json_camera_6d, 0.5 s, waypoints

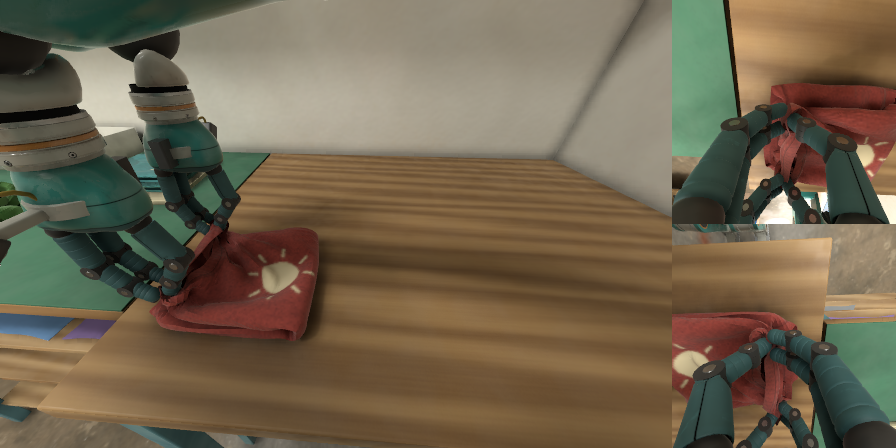R -211 69 256, 0 81 58, -100 -3 5, 0, tips 0 -22 144, 12 -9 142, -12 -9 142. L -193 -3 349, 0 82 58, 100 3 -4, 0, tips 0 11 146, 12 -4 147, -12 -4 147. Base. Head 6 36. Camera 255, 0 -81 -58
{"right": {"position": [-0.211, 0.069, 0.256], "rotation": [-0.057, 0.579, -0.813, -0.998, -0.035, 0.045], "gripper": 0.000, "thumb": [0.000, -0.022, 0.144], "index": [0.012, -0.009, 0.142], "middle": [-0.012, -0.009, 0.142]}, "left": {"position": [-0.193, -0.003, 0.349], "rotation": [0.053, -0.575, 0.816, 0.999, 0.032, -0.042], "gripper": 0.000, "thumb": [0.000, 0.011, 0.146], "index": [0.012, -0.004, 0.147], "middle": [-0.012, -0.004, 0.147]}, "base": [0.000, 0.000, 0.000], "head": [0.099, 0.621]}

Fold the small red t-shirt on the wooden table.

{"right": {"position": [-0.216, 0.076, 0.263], "rotation": [-0.057, 0.581, -0.812, -0.998, -0.036, 0.044], "gripper": 0.000, "thumb": [0.000, -0.020, 0.143], "index": [0.012, -0.009, 0.142], "middle": [-0.012, -0.009, 0.142]}, "left": {"position": [-0.198, 0.004, 0.356], "rotation": [0.052, -0.579, 0.814, 0.999, 0.039, -0.037], "gripper": 0.001, "thumb": [0.000, -0.018, 0.129], "index": [0.012, 0.019, 0.134], "middle": [-0.012, 0.018, 0.134]}, "base": [0.000, 0.000, 0.000], "head": [0.099, 0.621]}
